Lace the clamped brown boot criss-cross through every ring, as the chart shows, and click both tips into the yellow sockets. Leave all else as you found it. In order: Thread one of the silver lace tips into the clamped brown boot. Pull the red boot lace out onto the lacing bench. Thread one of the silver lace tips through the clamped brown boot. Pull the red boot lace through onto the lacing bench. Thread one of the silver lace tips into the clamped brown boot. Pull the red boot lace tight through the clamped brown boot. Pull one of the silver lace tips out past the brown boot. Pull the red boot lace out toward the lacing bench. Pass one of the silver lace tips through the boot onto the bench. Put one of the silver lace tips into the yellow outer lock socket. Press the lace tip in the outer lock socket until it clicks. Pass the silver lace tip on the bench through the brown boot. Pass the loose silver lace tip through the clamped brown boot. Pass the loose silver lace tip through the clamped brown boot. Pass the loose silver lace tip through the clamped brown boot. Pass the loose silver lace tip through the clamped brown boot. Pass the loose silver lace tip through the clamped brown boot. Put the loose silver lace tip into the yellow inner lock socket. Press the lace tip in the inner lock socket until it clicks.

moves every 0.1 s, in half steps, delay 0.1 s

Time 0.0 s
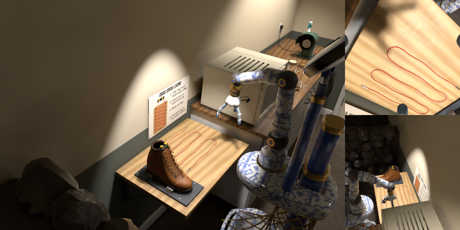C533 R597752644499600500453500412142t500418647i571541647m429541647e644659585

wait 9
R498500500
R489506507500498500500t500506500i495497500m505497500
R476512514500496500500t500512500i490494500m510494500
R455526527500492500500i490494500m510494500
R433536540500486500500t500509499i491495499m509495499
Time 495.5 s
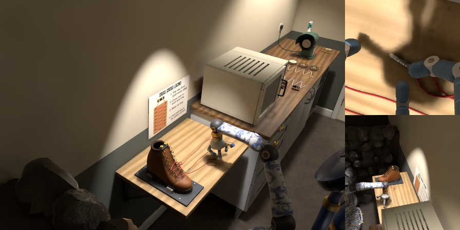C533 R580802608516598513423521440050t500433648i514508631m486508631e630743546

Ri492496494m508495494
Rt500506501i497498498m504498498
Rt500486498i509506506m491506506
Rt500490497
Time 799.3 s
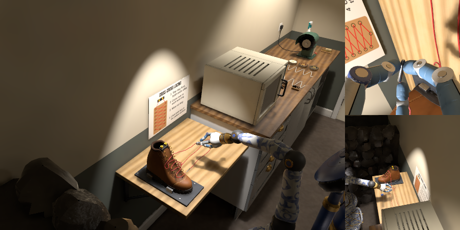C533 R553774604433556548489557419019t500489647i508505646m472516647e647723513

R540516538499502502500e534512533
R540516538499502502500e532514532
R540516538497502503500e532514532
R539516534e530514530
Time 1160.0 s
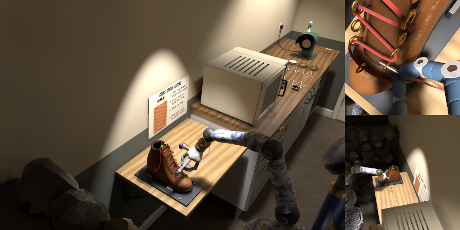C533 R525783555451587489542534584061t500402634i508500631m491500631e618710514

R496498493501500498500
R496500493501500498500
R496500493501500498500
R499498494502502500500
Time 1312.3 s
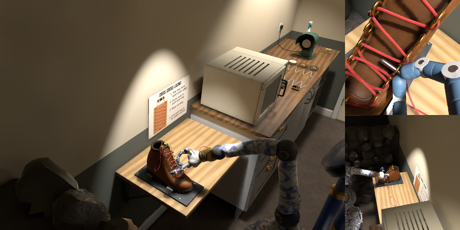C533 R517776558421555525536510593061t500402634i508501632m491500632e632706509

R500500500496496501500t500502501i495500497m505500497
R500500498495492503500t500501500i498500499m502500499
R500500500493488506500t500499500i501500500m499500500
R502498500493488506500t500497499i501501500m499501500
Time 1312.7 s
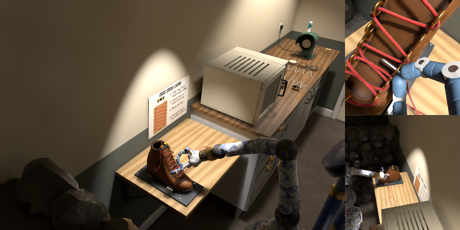C533 R517776558419555521533512594060t500403634i509501632m491500632e632707510

R504496499493488506500i502501500m498501500
R505494497493488504500i503502500m497502500
R508494498495490503500t500505505i509506500m491507500
R510492498497494503500t500511509i517512500m483513500
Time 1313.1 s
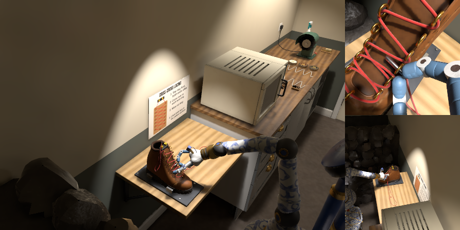C533 R517775557416553511524518595065t500401633i511503632m489501632e633707513

R515488494t500513510i525517513m475518513
R519486494500498500500t500511508i529519514m472519514
R519490495505494503500t500507505i529518512m471519512
R516492498510488506500t500505503i530519505m470519505
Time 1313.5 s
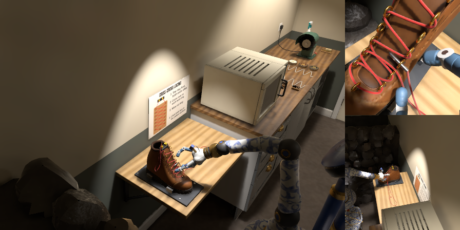C533 R521773556415552509521519596099t500414644i538521644m462521644e635706511

R511494502512484507500i526516501m474516501
R508498500512484509500
R506500501512484509500i508505499
R506500501513482511500
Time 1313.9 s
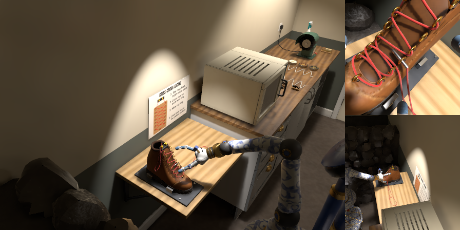C533 R523772556411546504510511599141t500418646i566538647m434538647e637706511

R507500503515482511500
R507500503517484512500
R508500500518484514500e510508526
R506500501516482515500e509510531
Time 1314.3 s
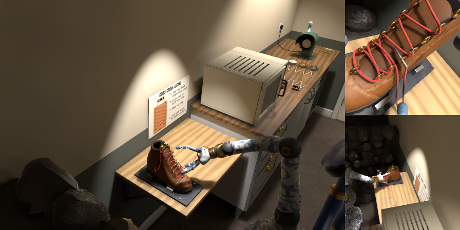C533 R524772556408539498497500600142t500418646i567539647m432539646e638707514

R509500504518482514500
R507500503518484514500
R509500502518486516500
R506500501518486516500
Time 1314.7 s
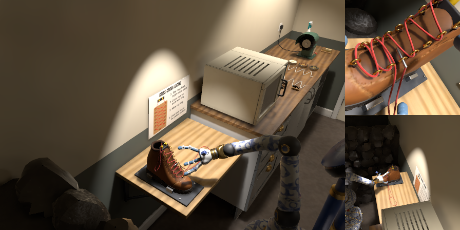C533 R526771556405529491486487598142t500418646i567539647m432539646e639709520

R506500501516488515500
R506500501513488513500
R506500501513490513500
R504500501515490513500
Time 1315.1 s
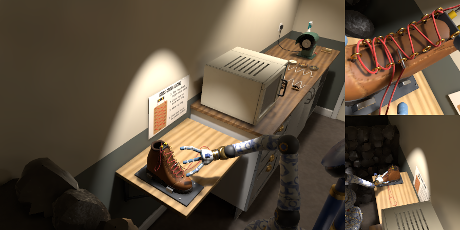C533 R527771556403521485480474594142t500418646i567539647m432539646e640711525

R504500501513492513500
R504500501511494510500
R502500500506498507500
hold
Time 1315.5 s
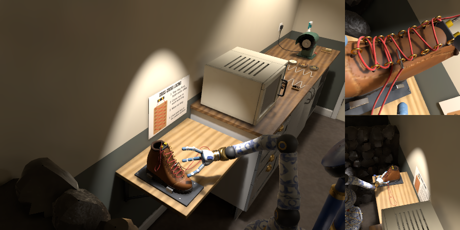C533 R528771556403514482478464591142t500418646i567539647m432539646e641713529

R500500500
hold
Rt500499499i498499500m503498500
Rt500508503i490494503m510494503
Rt500514505m510494503
Rt500514505i490494503m510494503
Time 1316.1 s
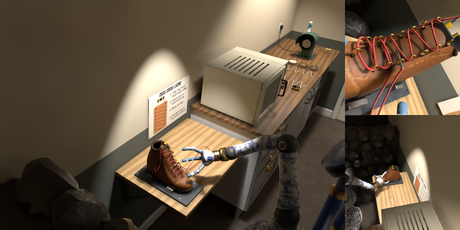C533 R528771556403513482478464591138t500418646i565538647m435537647e641713529

Rt500515504i490494502m510494502
Rt500515503i490494501m510494501
Rt500515502i490494501m510494501
Rt500515502i490494501m510494501
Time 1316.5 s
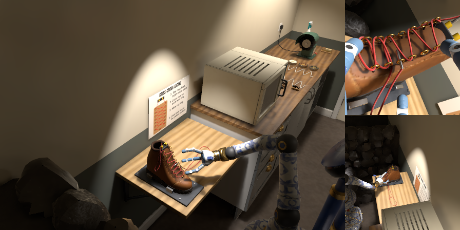C533 R528771556403513482478464591106t500437652i552530650m448530650e641713529

Rt500515501i490494500m510494500
Rt500515500i490494500m510494500
Rt500516499i490494499m510494499
Rt500516498i490494499m510495499
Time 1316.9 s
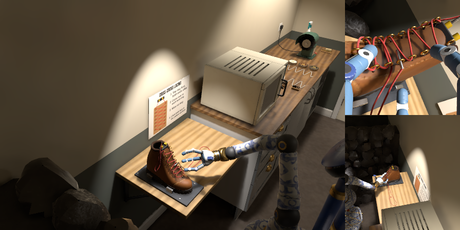C533 R528771556403513482478464591076t500456654i541523651m459523650e641713529

Rt500517497i490494499m508496499
Rt500514496i497499498m503499498
Rt500511496i492496499m505497498
Rt500508496i493496499
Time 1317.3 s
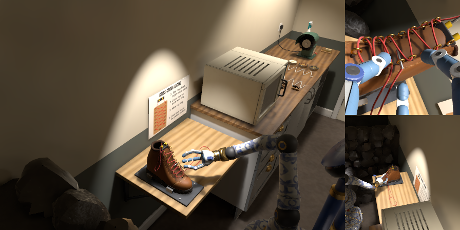C533 R528771556403513482478464591048t500476651i531517649m469518649e641713529

Rt500506497i494496500m505497498
Ri494496499
Ri494496499
Ri493496499
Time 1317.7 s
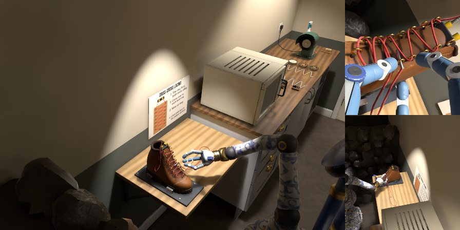C533 R528771556403513482478464591034t500484647i524514649m473516647e641713529

Ri494497499
Ri494497499
Ri495497499
hold
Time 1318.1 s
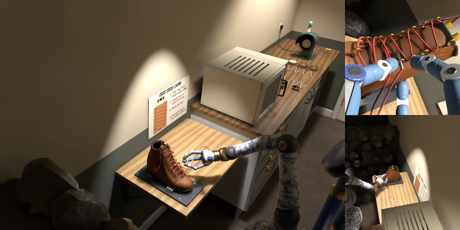C533 R528771556403513482478464591028t500485647i517510647m474515647e641713529

hold
hold
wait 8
R498500499503502495500
R495500497506506490500
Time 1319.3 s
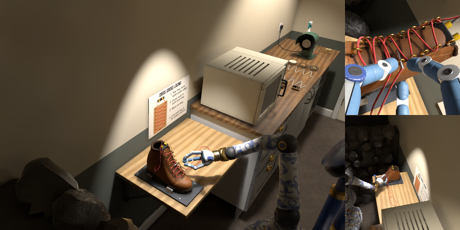C533 R528771556403513482478464591025t500485647i513508647m474515647e641713529

R492498492512512481500
R488496491516518474500
R485494487521524468500
R483496488525528465500
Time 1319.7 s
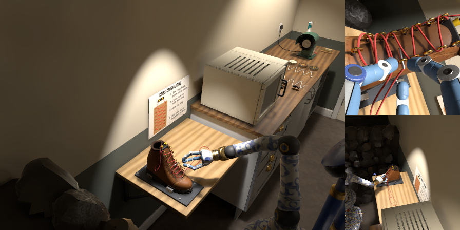C533 R526771555404526491480459589025t500485647i513508647m474515647e639709520

R480496486527530465500
R483498488528528469500
R488498491520522479500
R492498494511514487500
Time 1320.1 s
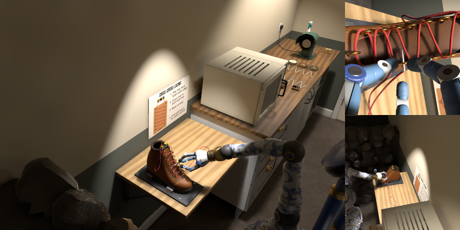C533 R523771553413547516487447584025t500485647i513508647m474515647e638704504

R495500497508508492500
R497502497508508492500
R495500497506508492500
R495502497506508492500
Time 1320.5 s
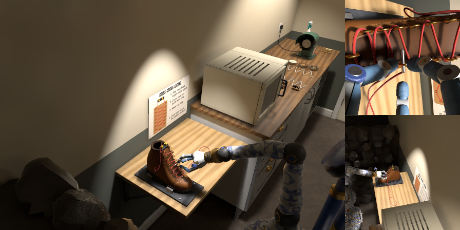C533 R522772553419552527489442580025t500485647i513508647m474515647e637704501

R495506497506506490500e485500481
R495502497506508492500
R495500497506508492500
R496502501507508494500e482500475
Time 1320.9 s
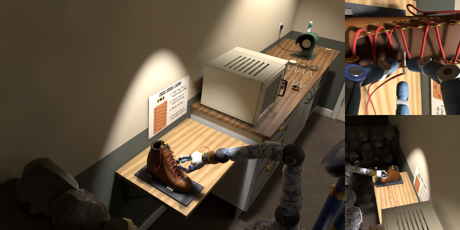C533 R521772552423554533490438578025t500485647i513508647m474515647e635704498

R494502499505508495500
R496502499505508495500
R497492503507510494500
R493504506507510494500
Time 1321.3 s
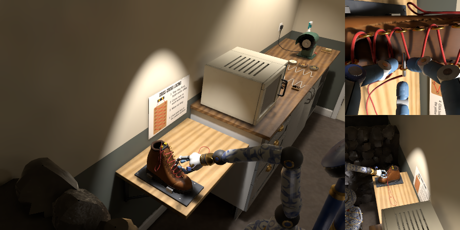C533 R520772552426555538492436577025t500485647i513507647m474515647e632704494

R491504506505508497500
R492502508503506497500e478504485
Re488502493
R498500500502502500500
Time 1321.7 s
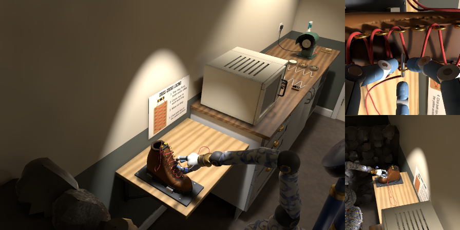C533 R518773553430556544493434575025t500485647i513507647m474515647e627705488

hold
R500502500
hold
hold
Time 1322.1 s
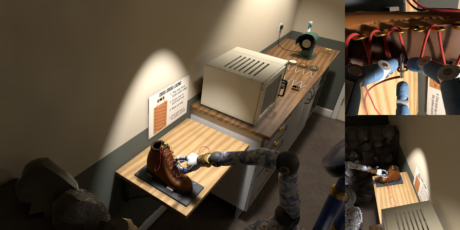C533 R518773553430556545494433574025t500485647i513507647m474515647e626705487

R500500500500502500500
R499502502
R497504503500504500500
R495504505500506500500
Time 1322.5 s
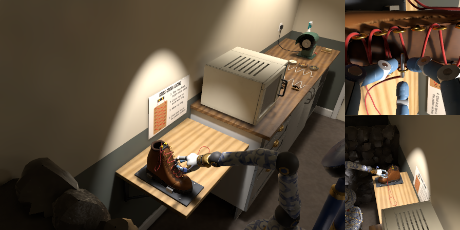C533 R518773553431556545494433574025t500485647i513507647m474515647e625705487

R494502501
R495504503
hold
hold
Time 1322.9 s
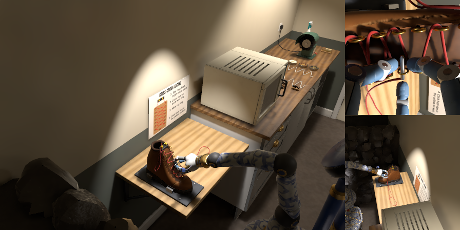C533 R517774554432556547496433575025t500485647i513508647m474515647e622706485

hold
hold
R498500500
hold
hold
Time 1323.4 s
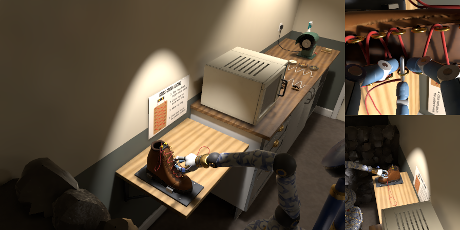C533 R517774554432556547496433575024t500485646i513507647m474515647e622706485

hold
R499502502
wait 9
Rt500505500i496498500
hold
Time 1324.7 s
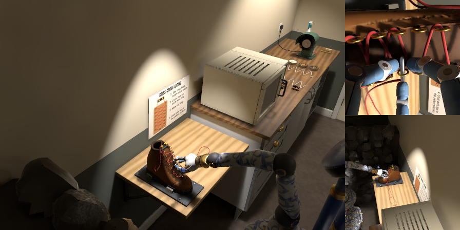C533 R517774554432556547496433575024t500486646i513507647m474515647e622706485

Ri495498500
R500500500
Rt500501500i495498499
Rt500502500i494497498
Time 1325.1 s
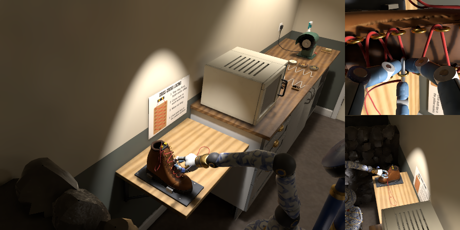C533 R517774554432556547496433574020t500490647i511506647m474515647e622706485

Ri493497498
Rt500503500i492497497
Ri491497496
Rt500503499
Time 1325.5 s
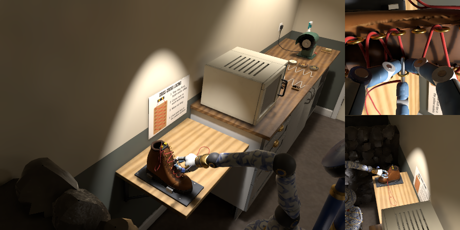C533 R517774554432556547496433574019t500490647i510505648m474515647e622706485

hold
hold
Rt500500498i498499498m494504500
Rt500499498i499498498
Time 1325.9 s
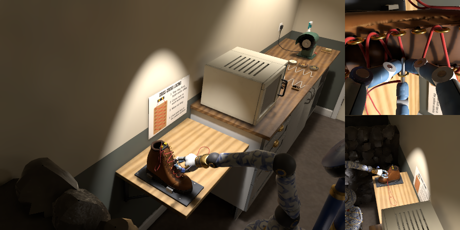C533 R516774554432556547496433574018t500490647i509506648m474515647e622706485

Rt500499498m493504500
Rt500500498i496498497m494503500
Rt500502499i494498497
Rt500504500i492498497
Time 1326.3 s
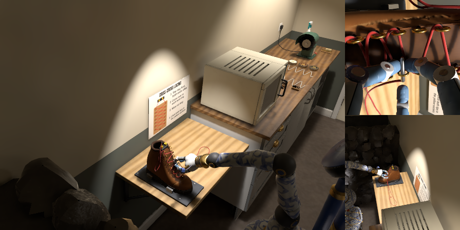C533 R517775554432556547496433574025t500489646i511505647m467519647e622706485

hold
hold
hold
R500500498t500501500i498499500
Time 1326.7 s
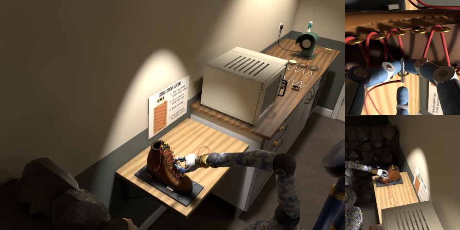C533 R516774554432556547496433574025t500490647i509505647m465520647e622706485

R497498495
R494498491i497498500
R493498489i496497499
R493498489t500502499i495496498
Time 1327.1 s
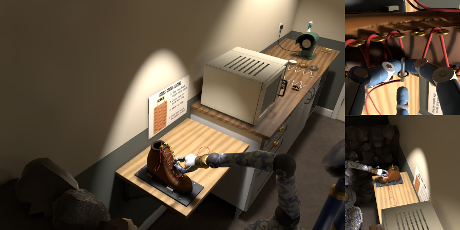C533 R516774553432556547496433574026t500490647i509506648m465520647e622706484

R495498489i495496497
R495498487
R497496486
R501492485
